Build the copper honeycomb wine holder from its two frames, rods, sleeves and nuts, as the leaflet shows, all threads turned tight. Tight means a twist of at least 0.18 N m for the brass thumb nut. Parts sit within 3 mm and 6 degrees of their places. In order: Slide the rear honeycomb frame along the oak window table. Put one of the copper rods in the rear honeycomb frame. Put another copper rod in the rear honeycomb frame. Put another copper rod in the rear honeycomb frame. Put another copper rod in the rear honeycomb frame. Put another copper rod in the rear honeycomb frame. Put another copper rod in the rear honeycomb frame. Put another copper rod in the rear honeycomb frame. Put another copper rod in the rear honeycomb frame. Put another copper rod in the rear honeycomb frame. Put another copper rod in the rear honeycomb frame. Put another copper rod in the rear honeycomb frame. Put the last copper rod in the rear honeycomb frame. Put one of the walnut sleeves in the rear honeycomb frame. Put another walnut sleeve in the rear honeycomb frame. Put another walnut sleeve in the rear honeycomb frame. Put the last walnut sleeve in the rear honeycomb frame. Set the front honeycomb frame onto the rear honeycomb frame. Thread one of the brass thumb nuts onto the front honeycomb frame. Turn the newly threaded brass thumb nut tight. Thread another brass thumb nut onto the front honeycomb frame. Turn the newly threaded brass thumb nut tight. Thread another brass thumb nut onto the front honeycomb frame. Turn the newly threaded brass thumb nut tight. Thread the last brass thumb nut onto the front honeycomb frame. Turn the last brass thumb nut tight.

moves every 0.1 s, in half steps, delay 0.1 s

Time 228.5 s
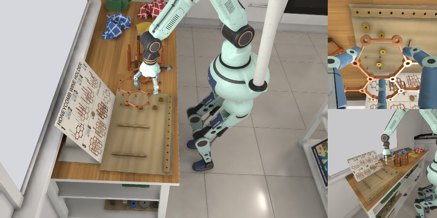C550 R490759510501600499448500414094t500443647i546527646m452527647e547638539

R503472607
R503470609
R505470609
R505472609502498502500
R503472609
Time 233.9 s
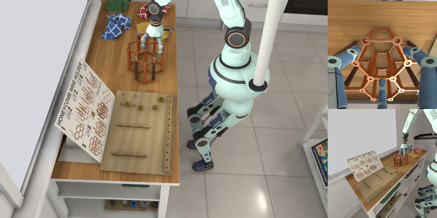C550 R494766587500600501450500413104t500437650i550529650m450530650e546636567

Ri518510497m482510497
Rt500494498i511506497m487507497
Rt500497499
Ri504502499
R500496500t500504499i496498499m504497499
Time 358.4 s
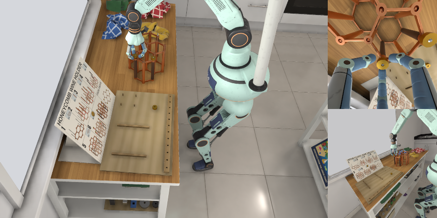C550 R468762563501600500557500418032t500476646i521512646m479512646e535644558

R500500500500394500500
R500500500500400500500
R500500500500436500500
hold
hold
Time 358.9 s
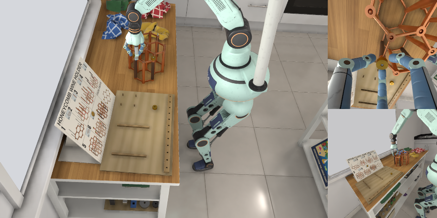C550 R468762563500600501596500472032t500476646i521512646m479512646e535644558

hold
R500500500500504500500t500504500i496498500m504498500
R498500500500508500500
R498500500500512500500t500504500i496498500m504498500
R500500500500516500500t500499500i499500500m501500500
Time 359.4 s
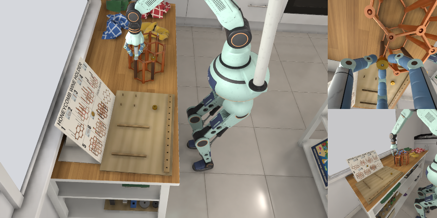C550 R468762563500600501594500467025t500480646i517510646m482510647e535644558

R500500500500528500500t500502499i496498498m504497498
R500500502500544500500t500505498i493496496m509495496
R500502502500570500500t500509497i489494495m512493494
R498500500500592500500t500505498i492496496m509494495
R498500500500604500500t500505498i491496496m510492495
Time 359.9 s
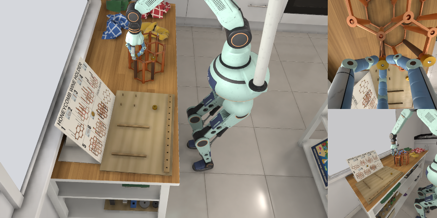C550 R468762563501600500564500423020t500483645i516508645m484511646e535644558

R498500500500604500500i490496495m510492494
R498500500500606500500i489497495
R498500502500606500500m509492495
R498500502500604500500m508492495
R498500502502606500500
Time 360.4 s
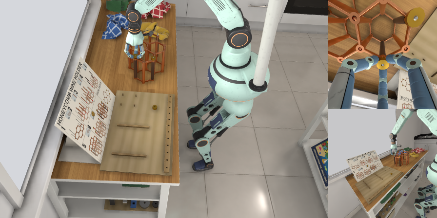C550 R468762563501600500472500404020t500483645i516508645m485510646e535644558

R498500502502606500500i488498495
R498500502500604500500
R498500502500606502500
R498500502500606502500
R500500502500606500500
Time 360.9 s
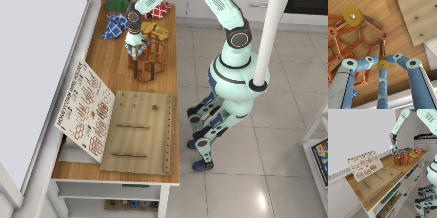C550 R468762563500600500404500472020t500482645i516508645m485510646e535644558

R500500502500606500500
R500500502500606500500
R500500502500604500500
R500500502500604500500
R500500502500606500500t500506497i488499495
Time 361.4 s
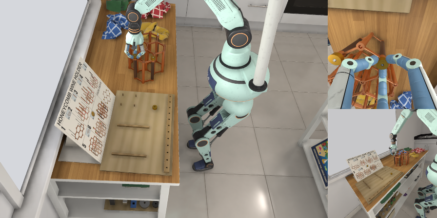C550 R468762562500600500424500565020t500482645i516508645m484510646e535644558

R500500504500606500500
R502500502502604500500
R502500502502604500500
R502500502500606500500
R502500502500606500500
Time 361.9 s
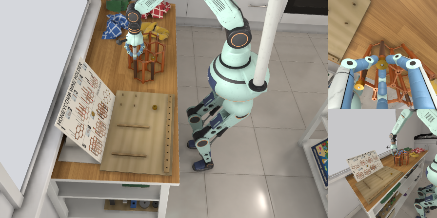C550 R468762563500600500514500599020t500482645i515508645m484509646e535644558

R502500502500606500500
R502500500500606500500
R502500500500606500500
R502498500502604500500
R502498500502598500500
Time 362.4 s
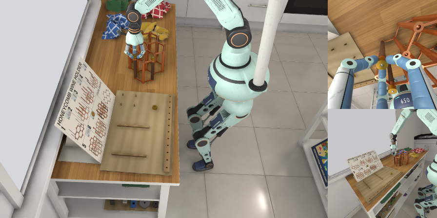C550 R468762563500600500591500542020t500482645i515508645m484509646e535644558

R500500500500560500500
R500500500500522500500
Rt500505498i492500497m508495496
Rt500503499i494501498m507496497
Ri495501499m505497498
R502498500500496500500t500501499i498500499m502499499
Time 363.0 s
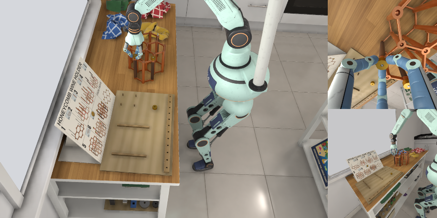C550 R468762563500600501599500517021t500482645i515509645m483509646e535644558

R502500500500490500500t500499500i501500500m499500500
R500500500500480500500t500497500i502501500m498501500
R500500498500464500500t500498500
R500500498500434500500
R500500500500408500500
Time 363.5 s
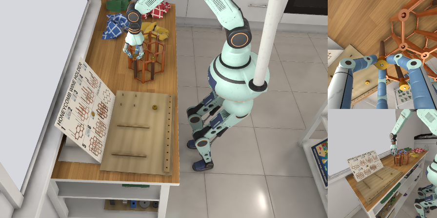C550 R468762563500600501592500539025t500479645i517510645m481510646e535644558

R500500500500396500500t500499500i502501500m499501500
R500500500500392500500
R500500500500392500500
R500500502500394498500t500499501i502501501
R500500502500394498500t500498501i502501501m499501500
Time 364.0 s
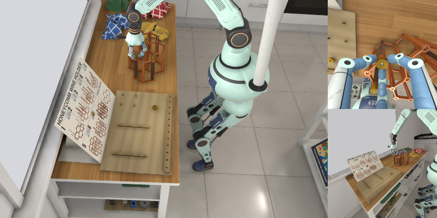C550 R468762563500600501519500598028t500478645i519511645m480511646e535644558

R500500500498394500500i502501501
R500500500498392500500
R500500500500394500500
R500500500500394500500
R500500500500392500500
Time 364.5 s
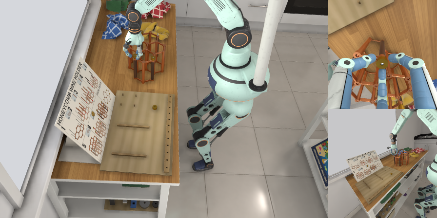C550 R468762563500600500427500569032t500476646i520512646m479512646e535644558

R500500500500394500500
R500500500500394500500
R500500500500392500500
R500500500500394500500
R500500500500394500500
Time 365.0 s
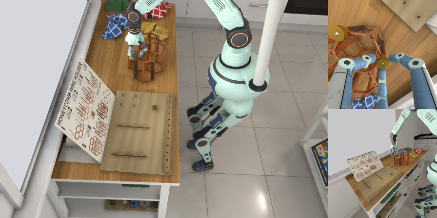C550 R468762563500600500403500475032t500476646i520512646m479512646e535644558

R500500500500394500500
R500500500500394500500
R500500500500392500500
R500500500502392500500
R500500500502394500500
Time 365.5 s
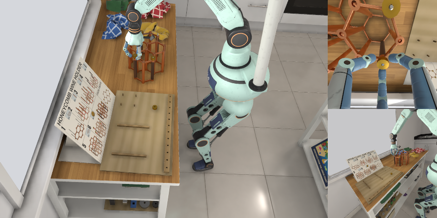C550 R468762563500600500470500405032t500476646i520512646m479512646e535644558

R500500500500392500500
R500500500500392500500
R500500500500392500500
R500500498500394500500
R500500500500394500500
